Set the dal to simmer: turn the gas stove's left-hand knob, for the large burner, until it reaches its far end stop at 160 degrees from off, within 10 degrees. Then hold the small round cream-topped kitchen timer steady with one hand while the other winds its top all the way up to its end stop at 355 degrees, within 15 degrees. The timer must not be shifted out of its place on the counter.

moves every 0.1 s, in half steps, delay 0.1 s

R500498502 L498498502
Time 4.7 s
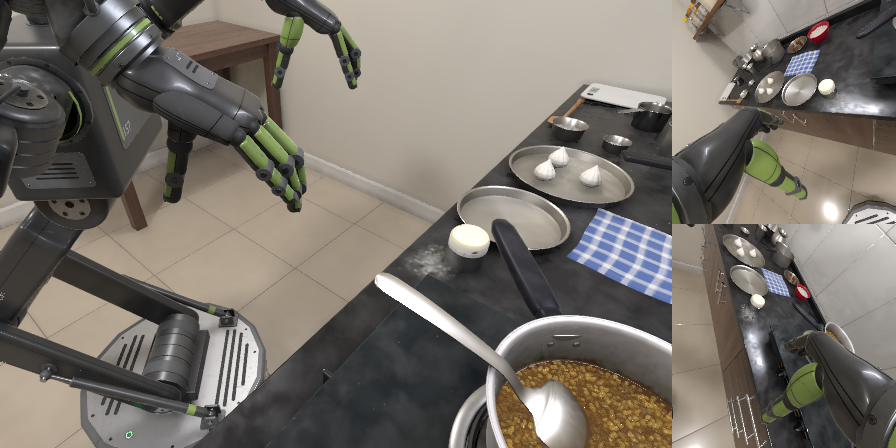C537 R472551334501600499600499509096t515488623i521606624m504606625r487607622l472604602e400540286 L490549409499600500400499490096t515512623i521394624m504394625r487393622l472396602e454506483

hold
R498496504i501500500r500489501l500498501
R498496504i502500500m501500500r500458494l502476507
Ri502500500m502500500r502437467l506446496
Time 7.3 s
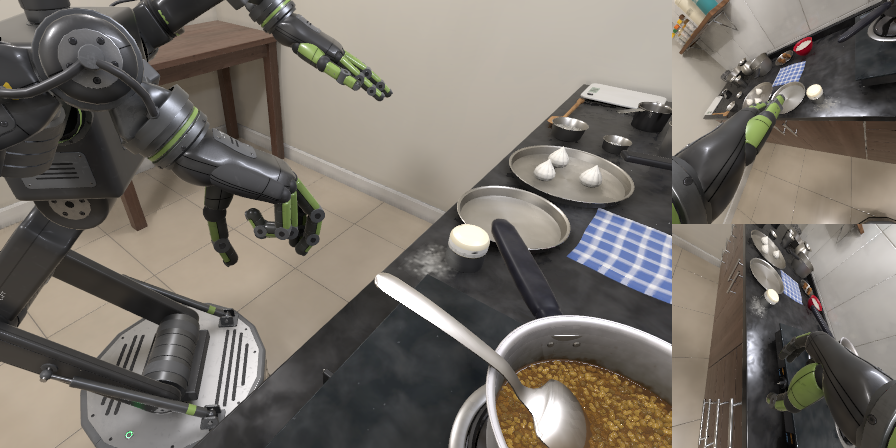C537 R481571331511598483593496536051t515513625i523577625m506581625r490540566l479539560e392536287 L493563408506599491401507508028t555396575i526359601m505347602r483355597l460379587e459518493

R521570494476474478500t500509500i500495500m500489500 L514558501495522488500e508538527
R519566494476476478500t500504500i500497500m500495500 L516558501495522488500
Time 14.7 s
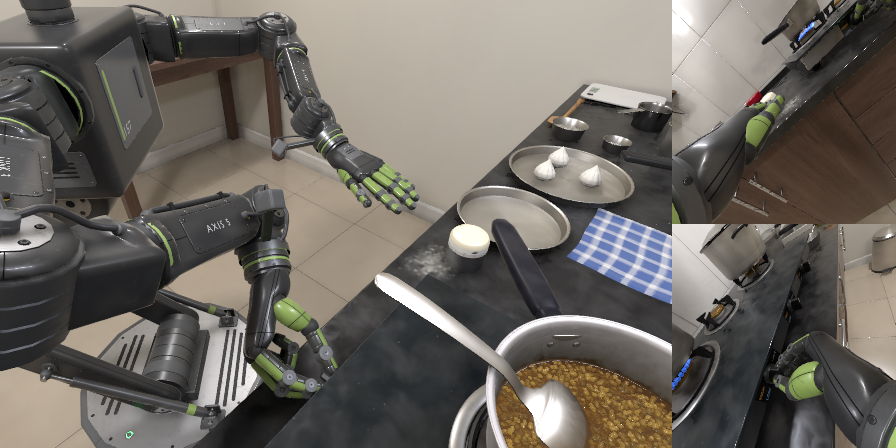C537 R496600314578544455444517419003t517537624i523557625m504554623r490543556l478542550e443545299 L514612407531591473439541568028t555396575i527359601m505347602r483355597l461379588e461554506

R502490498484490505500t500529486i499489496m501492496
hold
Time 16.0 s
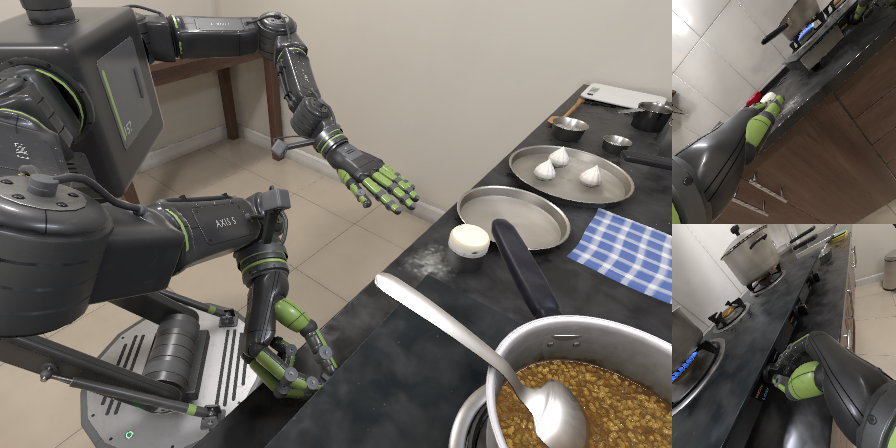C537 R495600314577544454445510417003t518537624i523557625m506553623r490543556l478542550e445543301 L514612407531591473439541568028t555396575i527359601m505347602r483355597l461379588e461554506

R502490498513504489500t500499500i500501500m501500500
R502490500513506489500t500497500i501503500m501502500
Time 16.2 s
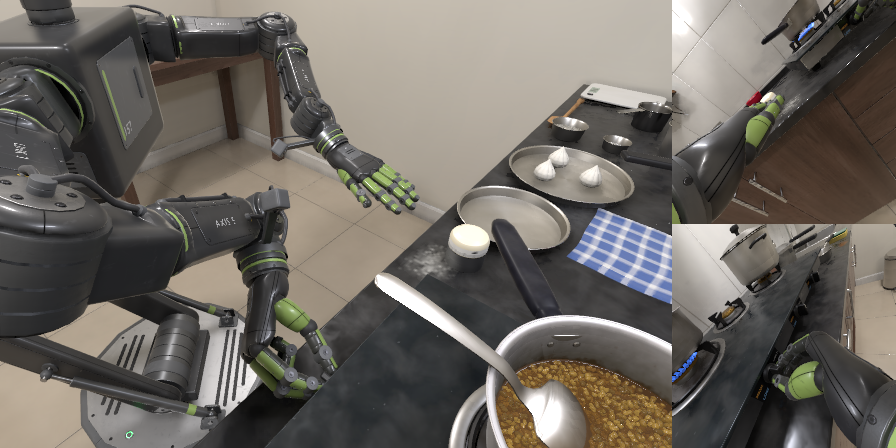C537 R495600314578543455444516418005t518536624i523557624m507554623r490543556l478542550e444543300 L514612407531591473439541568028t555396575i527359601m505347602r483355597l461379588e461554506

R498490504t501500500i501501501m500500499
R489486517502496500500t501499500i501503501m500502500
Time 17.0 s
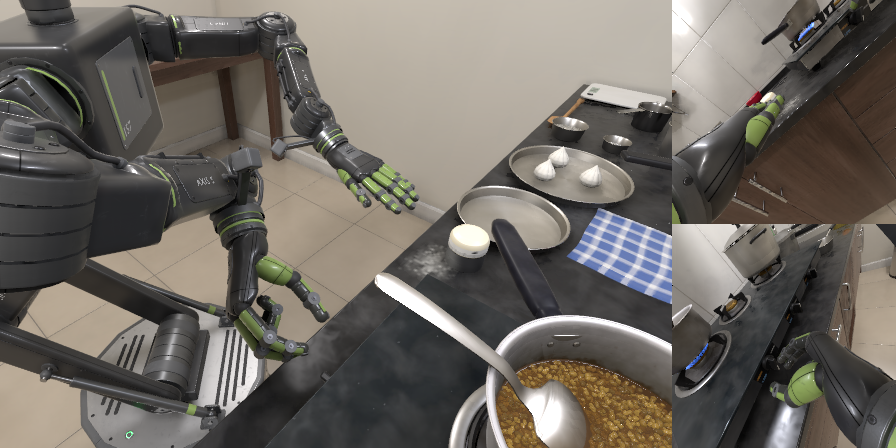C537 R491589331583547469456520412032t516524624i524572625m506570625r490540562l478540555e449531307 L514612407531591473439541568028t555396575i527359601m505347602r483355597l461379588e461554505

Rr500500502l500500502e509486513
R498496504r500500502
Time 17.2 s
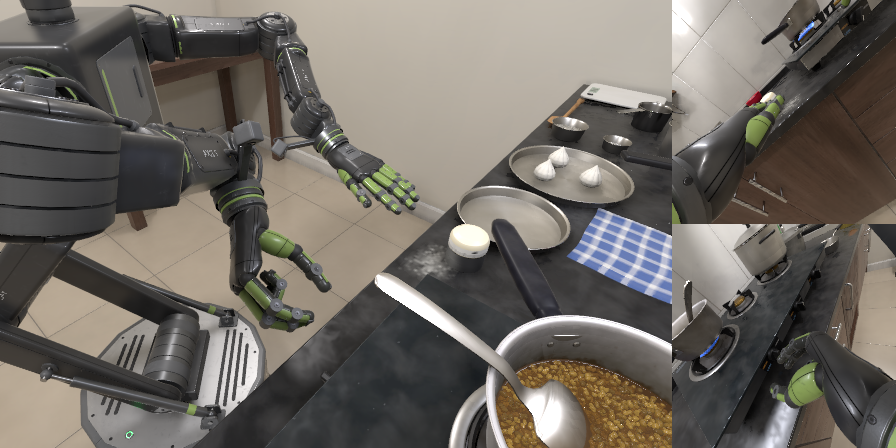C537 R492588334583547471458520412032t515524624i524570625m506570625r490541564l478540556e450529308 L514612407531591473439541568028t555396575i527359601m505347602r483355597l461379588e462554505

Rr500500502l501500502
Rr500500502l501500502
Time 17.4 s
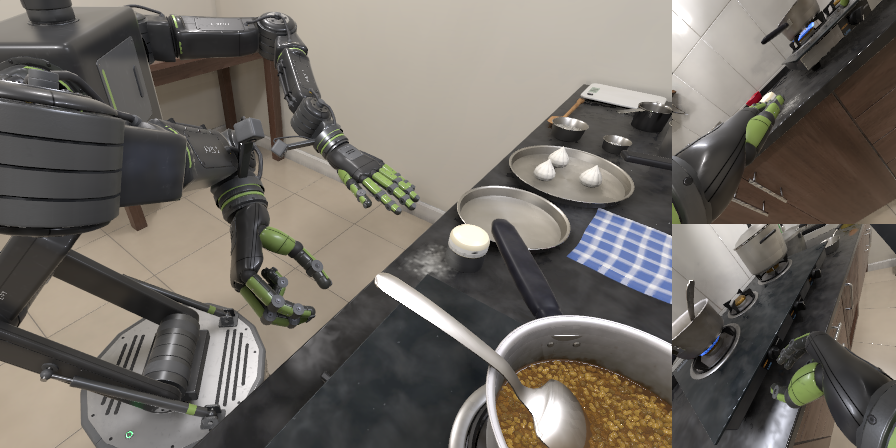C537 R492588333583547471458520412031t515524624i524570625m506570625r490540565l478540557e450529308 L514612406531591473439541568028t555396575i527359601m505347602r483355597l461379588e462554505

Rt500498500i500503501m500501500
Rt500489502i500513503m500508501r500497507l500500502
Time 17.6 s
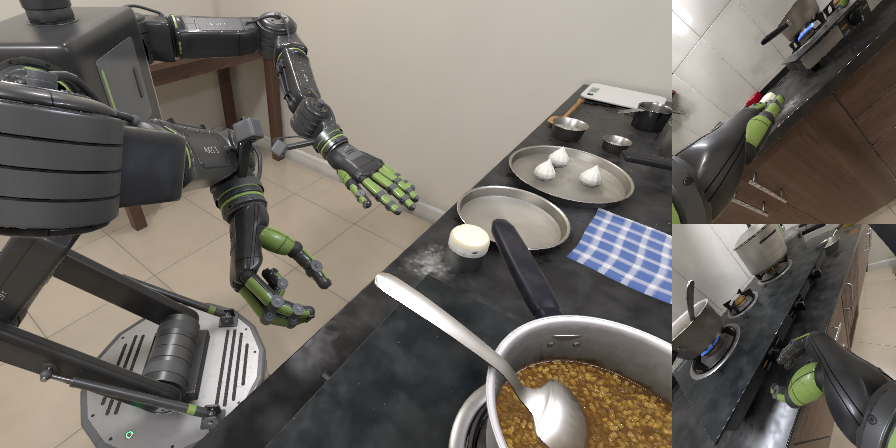C537 R492588333583547471458520412032t515524624i524571625m506570625r490541566l479540559e450529308 L514612406531591473439541568028t555396575i527359601m505347602r483355597l461379588e462554505

Rt500476501i499522502m499519502r499504531l501497517
Rt500472500i498529499m498523502r497535552l498513542
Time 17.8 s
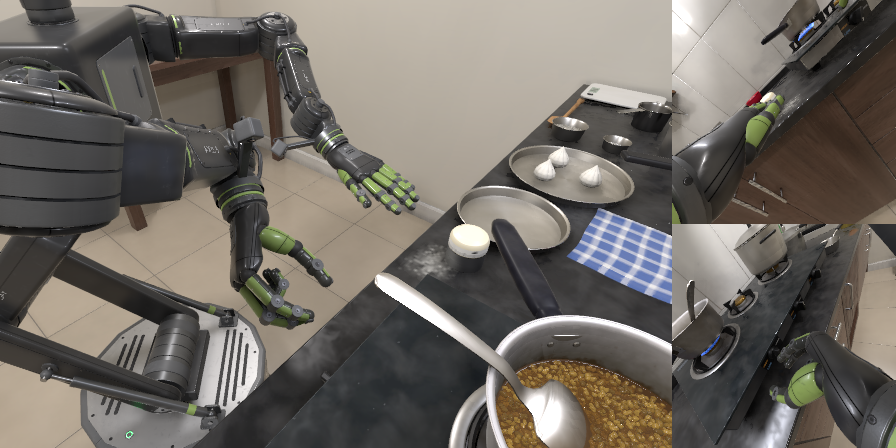C537 R492588334583547471458520412053t515513626i523583628m506579627r491538577l479538563e450529308 L514612407531591473439541568028t555396575i527359601m505347602r483355597l461379588e461554505

Rt500476497i497520497m498525499r494558547l493547546
Rt500486497i498513497m499519498r496557523l490563525
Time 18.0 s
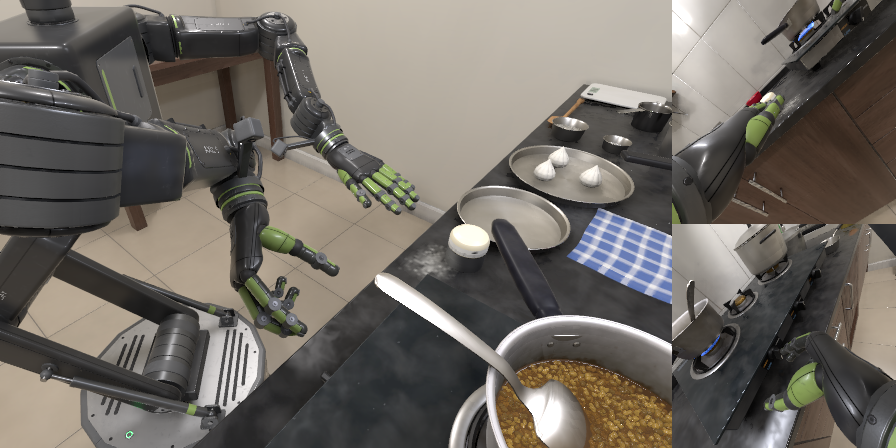C537 R492588333583547471458520412093t515492624i521602625m504599627r485582623l474567609e450529308 L514612407532591473439541568028t555396575i527359601m505347602r483355597l461379588e461554505

Rr502536503l495550501
Rt500497499r502516498l500521494
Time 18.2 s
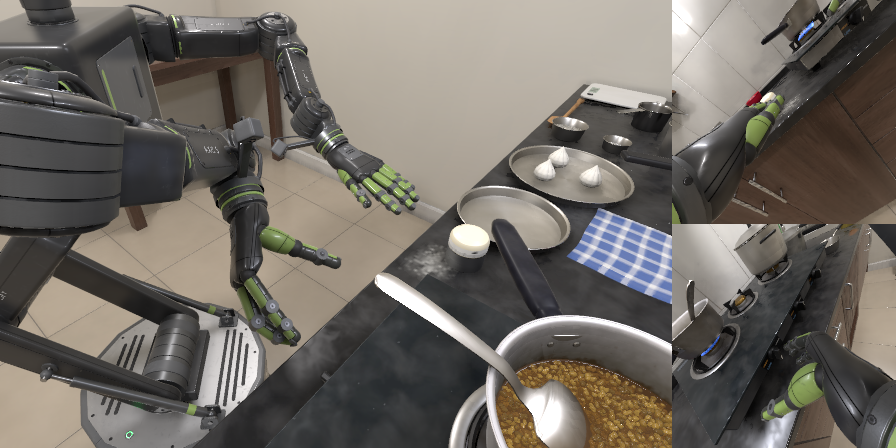C537 R492588333583547471458520412096t515489623i521606624m504606626r486603623l471600605e450529308 L514612407532591473439541568028t555396575i527359601m505347602r483355597l461379588e461554505

Rl502507497
Rt500505501i500496501m500496499r501498499l501499500
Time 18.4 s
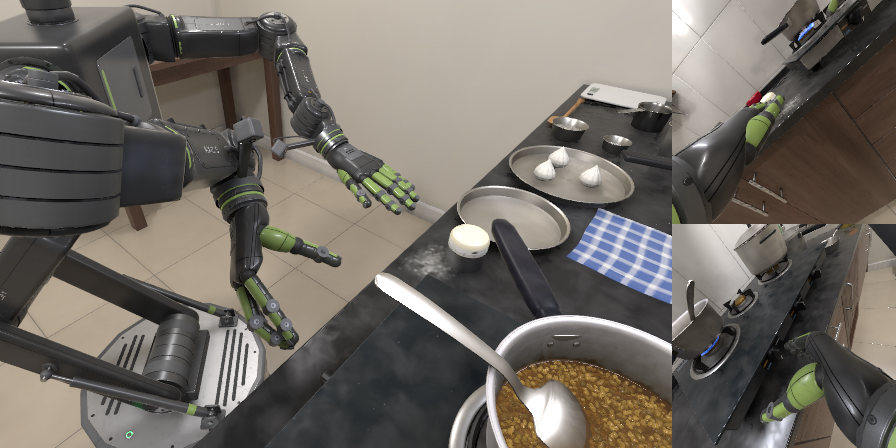C537 R492588333583547471458520412096t515488623i521606624m504606626r487606622l472602604e450529308 L514612407532591473439541568028t555396575i527359601m505347602r483355597l461379588e461554505

R505490508516508503500l500500501
R515482517534518505500i500495501m500495500r500496500
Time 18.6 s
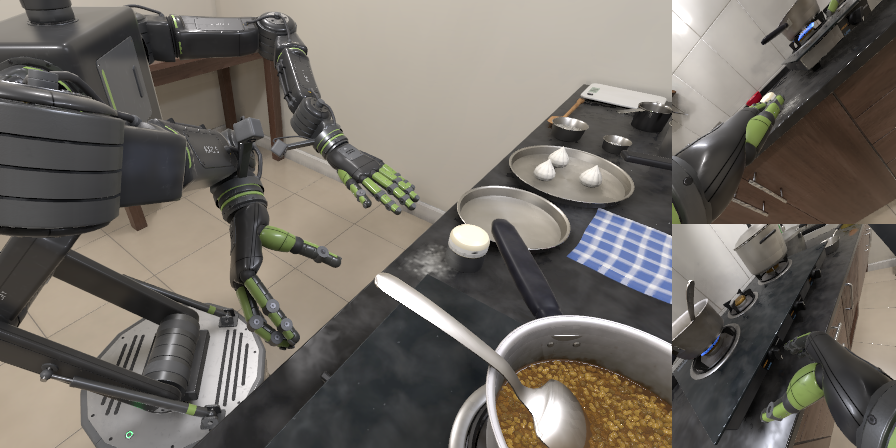C537 R493587334581551471454527416094t515493624i521602625m504602625r488602622l472601604e449529308 L514612407531591473439541568028t555396575i527359601m505347602r483355597l461379588e461554505

R526476526552528504500i500498500r500498500l500499501
R533472533566540506500
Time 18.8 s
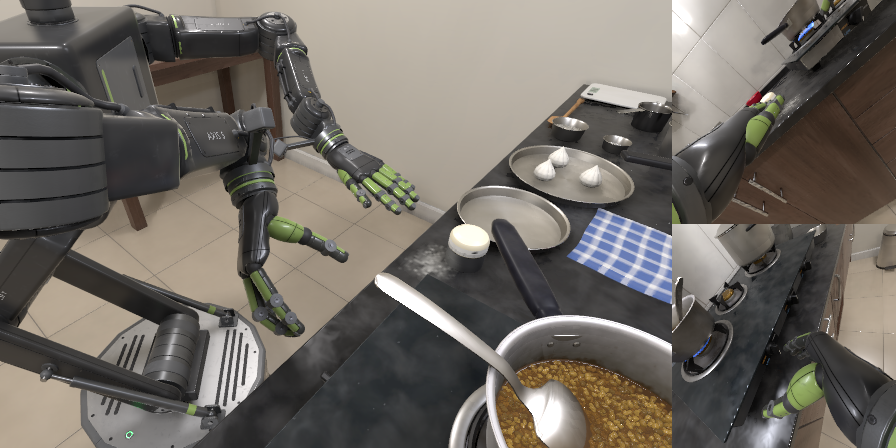C537 R495585337578556473447538425092t515493624i521600625m504601625r488602622l472600605e447528306 L514612407532591473439541568028t555396575i527359601m505347602r483355597l461379588e461554505

R541470536572550504500
R547470538574556502500
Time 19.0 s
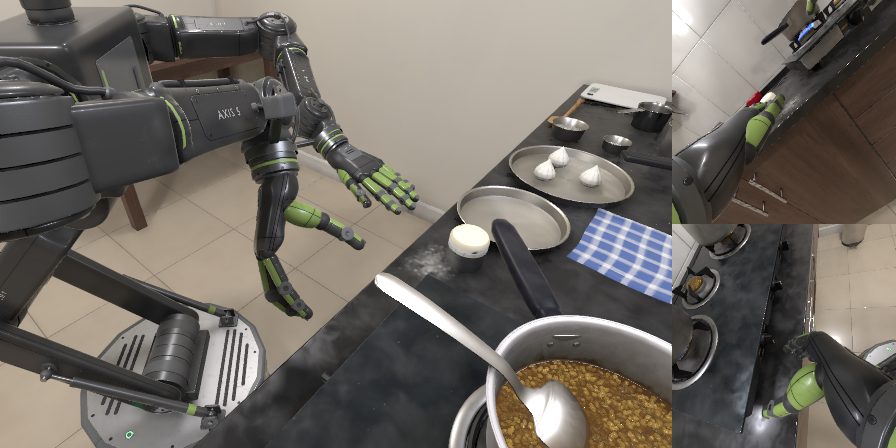C537 R499582340572564475434555449092t515494624i521600625m504600625r488601622l472600605e446527306 L514612407532591473439541568028t555396575i527359601m505347602r483355597l461379588e461554505

R551474540572558500500e504498504
R551478538566560498500e507500507
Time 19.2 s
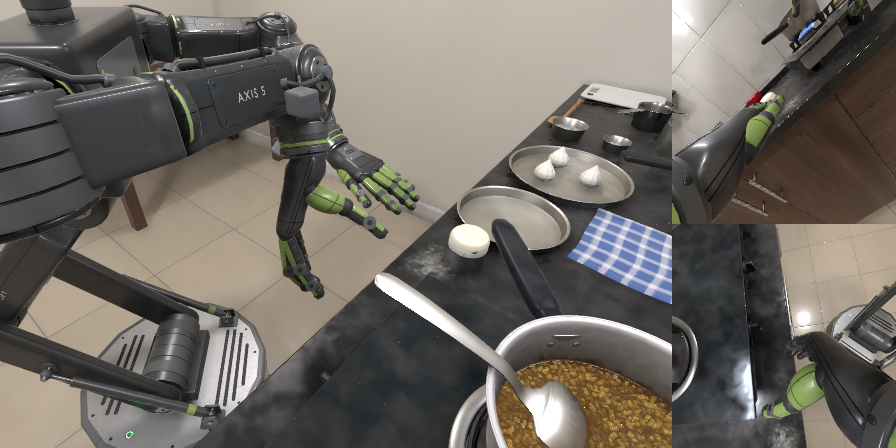C537 R506579346566572479425565490092t515493624i521600625m504600625r488601622l472600605e446527306 L514612407532591473439541568028t555396575i527359601m505347602r483355597l461379588e461554505

R551480536559560495500e511506507
R553484537555560493500e513510507
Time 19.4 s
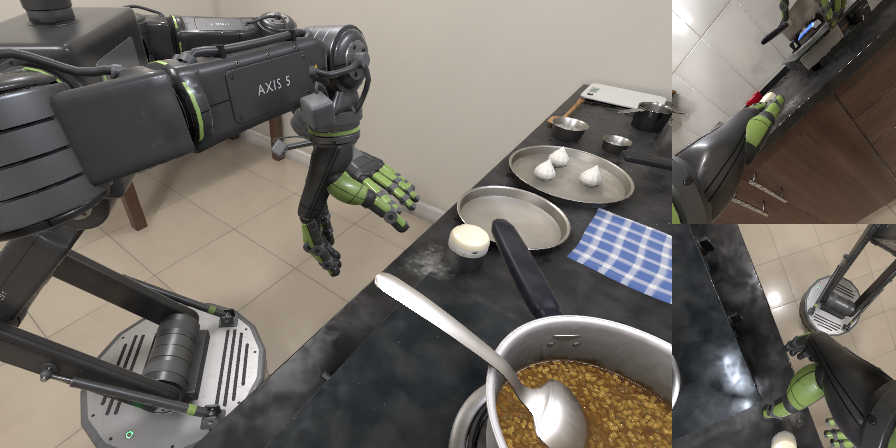C537 R510578349563575481426566515092t515493624i521600625m504600625r488601622l472600605e448528307 L514612407532591473439541568028t555396575i527359601m505347602r483355597l461379588e461554505

R553490537549560492500e515510509
R553492537545562492500e515512509
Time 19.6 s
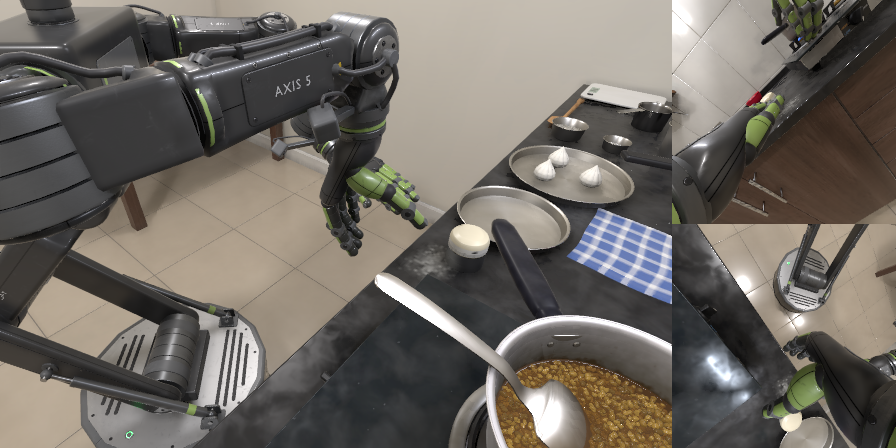C537 R516577353561577481435562543092t515493624i521600625m504600625r488601622l472600605e449529308 L514612407532591473439541568028t555396575i527359601m505347602r483355597l461379588e461554505

R553496537541562493500e519510514
R555498535537562495500e519508516
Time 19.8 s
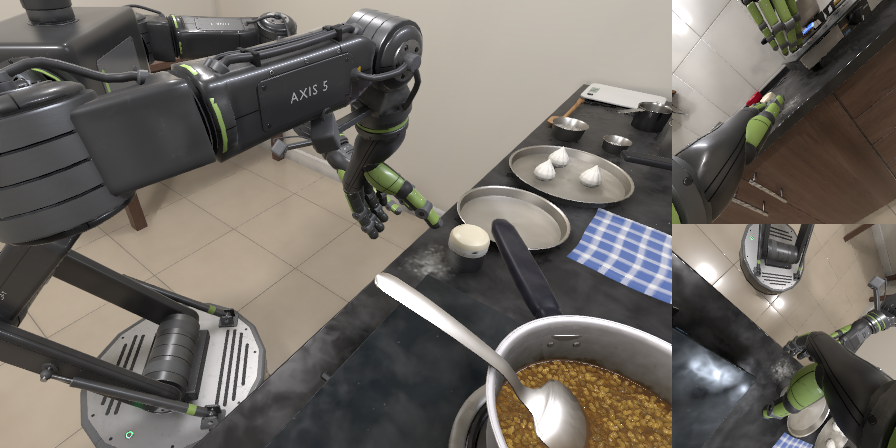C537 R523576357557579480449554567092t515493624i521600625m504600625r488601622l472600605e451530309 L514612407532591473439541568028t555396575i527359601m505347602r483355597l461379588e461554505

R555500535534566497500e522506520
R555502537534568501500e522506522
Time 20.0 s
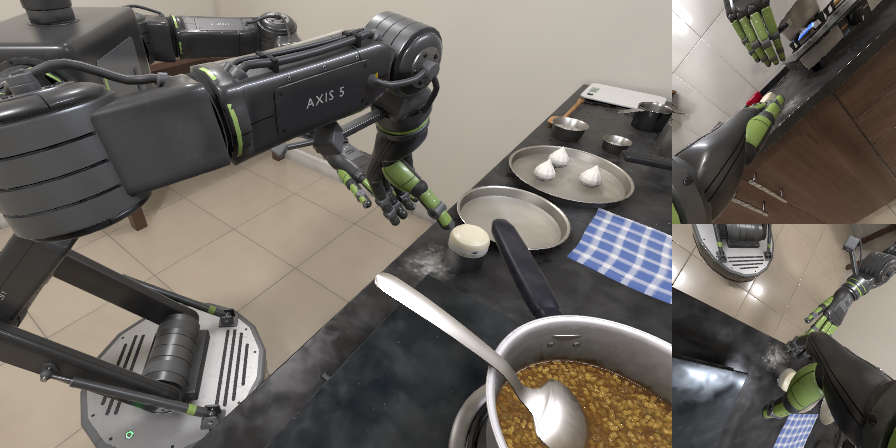C537 R529576360552582477469544584092t515493624i521600625m504600625r488601622l472600605e453530311 L514612407532591473439541568028t555396575i527359601m505347602r483355597l461379588e461554505

R555506537534572503500e526504526
R557506535534576507500e528504530
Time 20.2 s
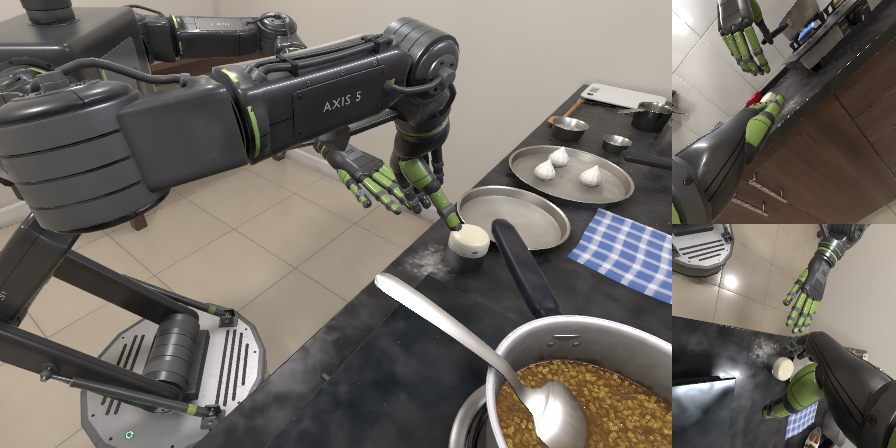C537 R537577365542587475500528596092t515493624i521600625m504600625r488601622l472600605e456530314 L514612407532591473439541568028t555396575i527359601m505347602r483355597l461379588e461554505

R557508535537582513500e533502539
R555510535539586517500e531502541
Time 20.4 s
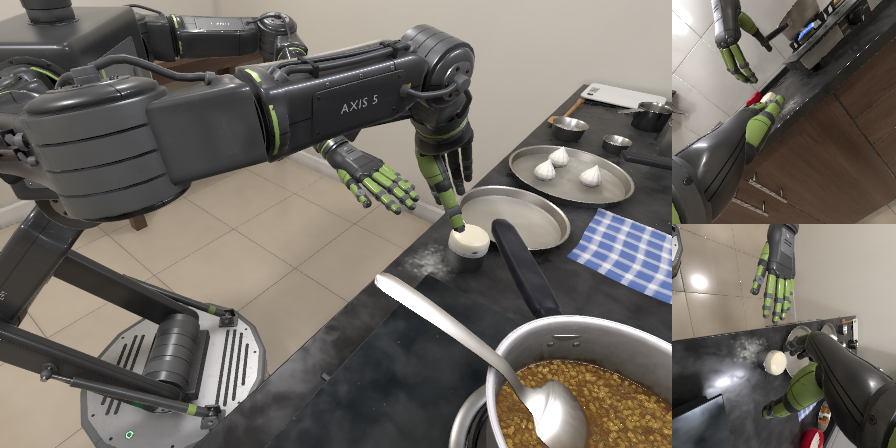C537 R543577369528593477529514595092t515493624i521600625m504600625r488601622l472600605e460531318 L514612407532591473439541568028t555396575i527359601m505347602r483355597l461379588e461554505

R552512530538588521500e531504543
R548510528538584523500e527502542
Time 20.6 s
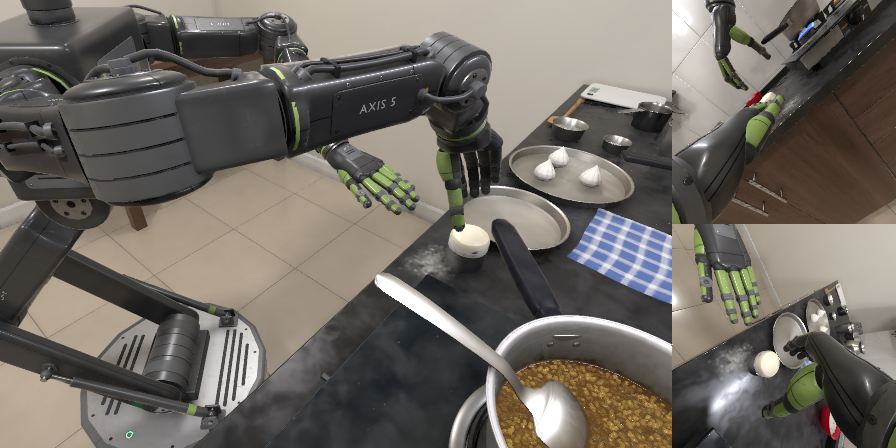C537 R548579372513598486557504582092t515493624i521600625m504600625r488601622l472600605e463531323 L514612407532591473439541568028t555396575i527359601m505347602r483355597l461379588e461554505

R536510521534572521500
R525508516525556514500
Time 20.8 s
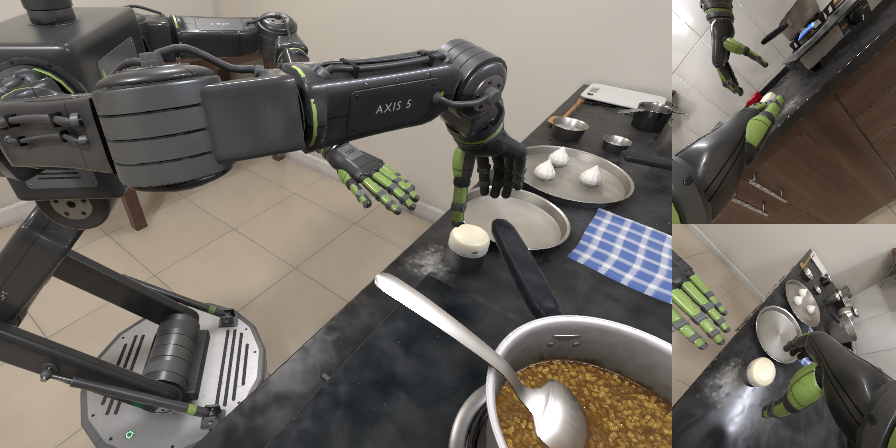C537 R551579374504600494572501569092t515493624i521600625m504600625r488601622l472600605e465531326 L514612407532591473439541568028t555396575i527359601m505347602r483355597l461379588e461554505

R511506509513532509500
hold
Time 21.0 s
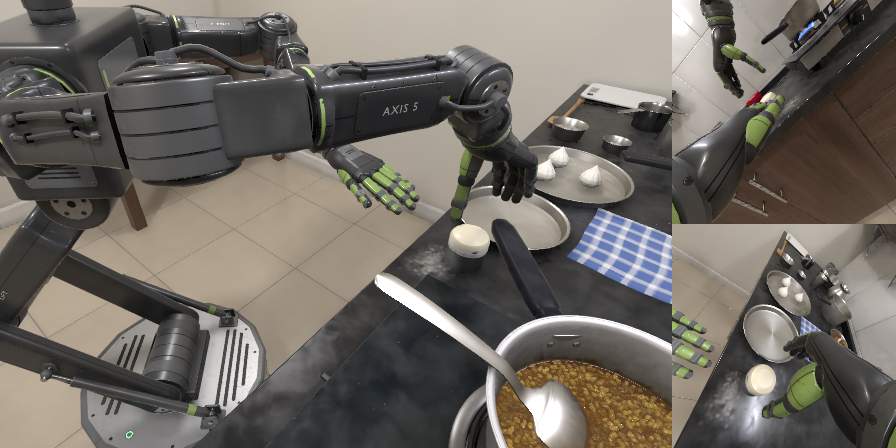C537 R553580375500600500581500558092t515493624i521600625m504600625r488601622l472600605e466531328 L514612407532591473439541568028t555396575i527359601m505347602r483355597l461379588e461554505

R498500502500502500500
hold
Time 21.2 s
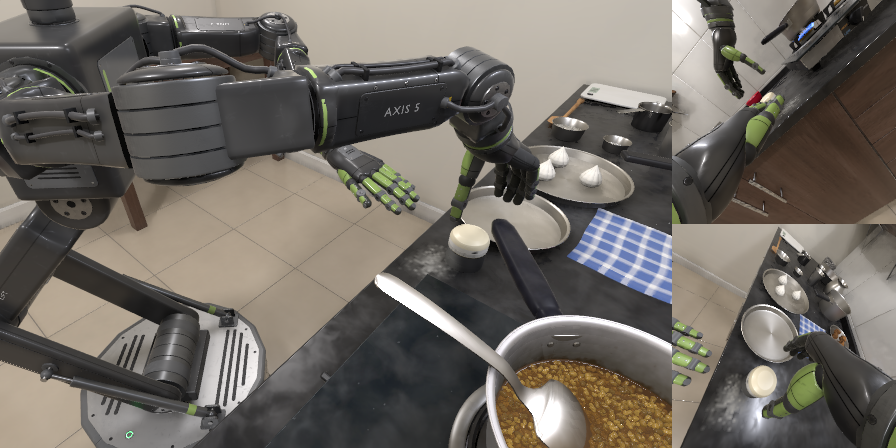C537 R553580375500600500582500557092t515493624i521600625m504600625r488601622l472600605e466531328 L514612407532591473439541568028t555396575i527359601m505347602r483355597l461379588e461554505

hold
hold
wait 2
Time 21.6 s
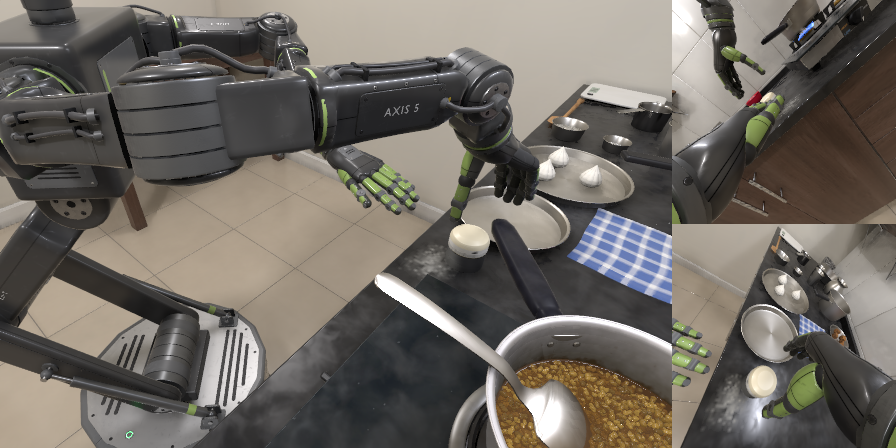C537 R553581375500600500582500558092t515493624i521600625m504600625r488601622l472600605e466531328 L514612407532591473439541568028t555396575i527359601m505347602r483355597l461379588e461554505

R496496502
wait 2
R496498502
hold
R498502502t500506500i500494500m500495500r500496500l500497501 L498498500
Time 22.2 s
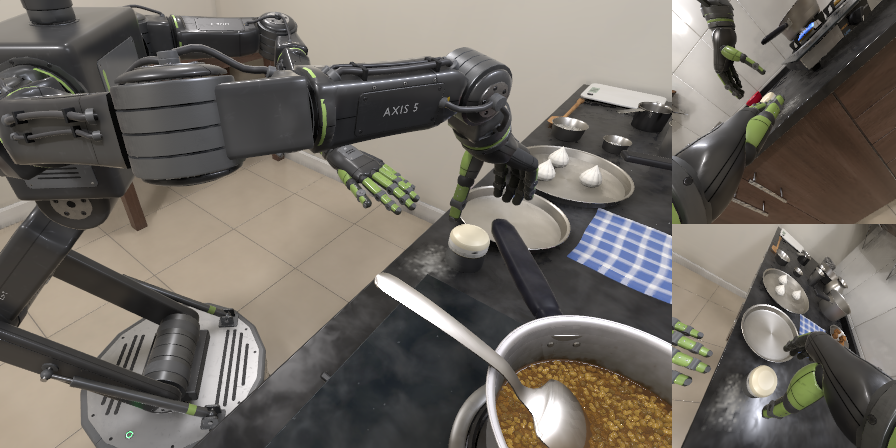C537 R552581375500600500582500558092t515493624i521600625m504600625r488601622l472600605e466531328 L514612407532591473439541568028t555396575i527359601m505347602r483355597l461379588e461554505

R498510502 L500500496
R496520504t500506500i500495500m500495500r500496500l500499501 L503502492498500502500
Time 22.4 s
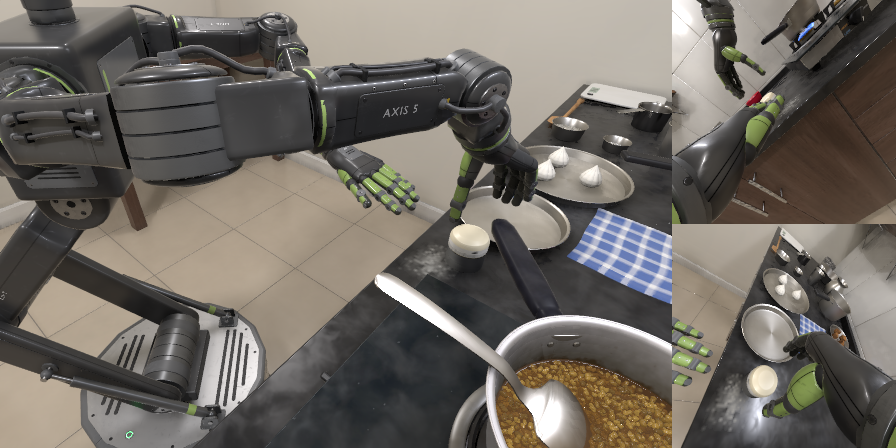C537 R553583376500600500582500558081t515499624i521594625m504596625r488597622l472597606e466532328 L514612406531591473439541568028t555396575i527359601m505347602r483355597l461379588e462554505

R496528504t500504500i500497500m500495500r500496500l500497502 L505504488
R496532504t500506501i500497501m500498500r500495500 L507506487498500502500
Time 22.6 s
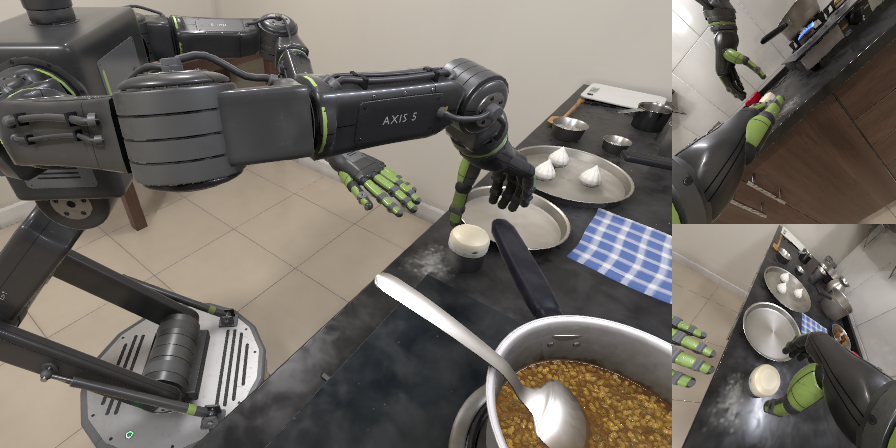C537 R552585376500600500582500558078t515500624i521593625m504594625r488596622l472597606e466533327 L515613405531591473439541568028t555396575i527359601m505347602r483355597l461379588e462555504

R496534504t500501500i500498500m500498500r500497500l500501500 L505506486498500502500
R496534504r500498500l500499501 L505504486498500502500
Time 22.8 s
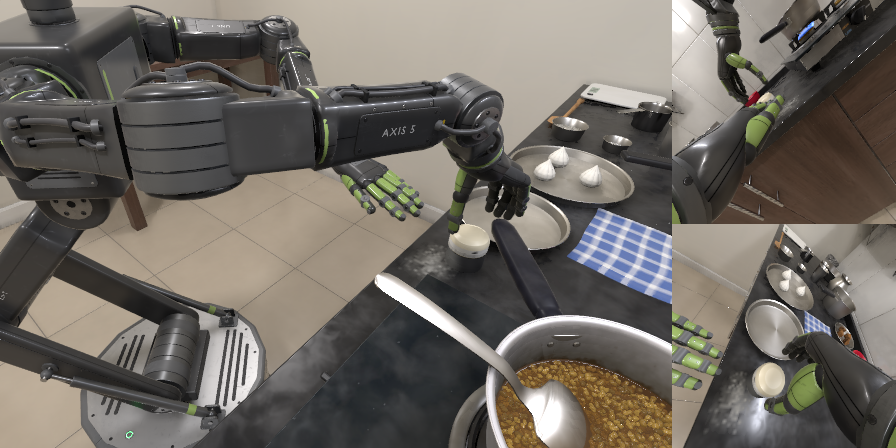C537 R552590376500600500582500558074t515503625i521591626m504593625r488593622l472596607e467535327 L516614403530591472438541567028t555396575i527359601m505347602r483355597l461379588e463556502

R496538504e502512502 L505504486498500502500
R496540502 L507504487498500502500
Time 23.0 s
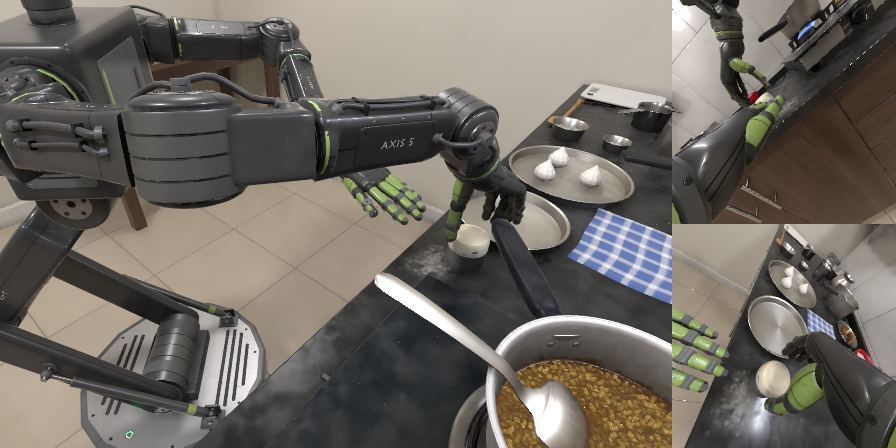C537 R552595376500600500582500557075t515502624i521591625m504592625r488592622l472594607e467536327 L517615401529591471438541567028t555396575i527359601m505347602r483355597l461379588e463556500

R496542504 L507504487496500502500
R496542502t500501500i500499500m500498500r500499500l500499501 L505502486496500502500
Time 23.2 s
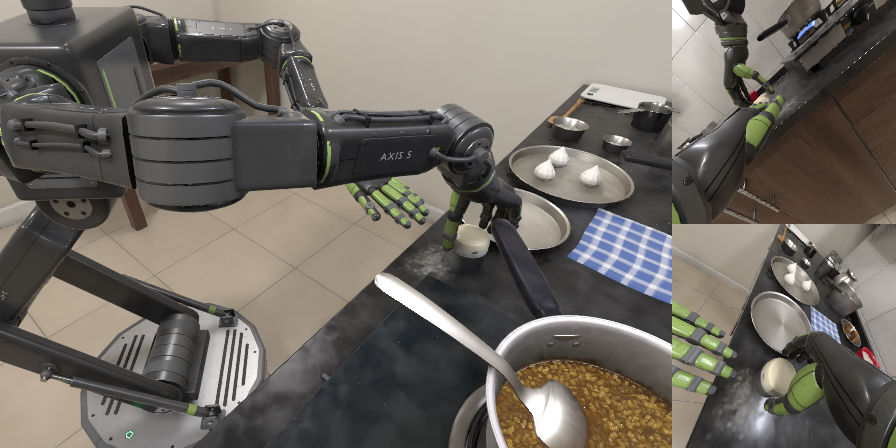C537 R552600376500600500582500557075t515501624i521591625m504592625r488592622l472594607e467538327 L518615399528591470438541566028t555396575i527359601m505347602r483355597l461379588e464557498

R498536502 L505502486498500502500
R498526502t500511500i500489500m500490500r500490500l500488502 L507502487498498502500
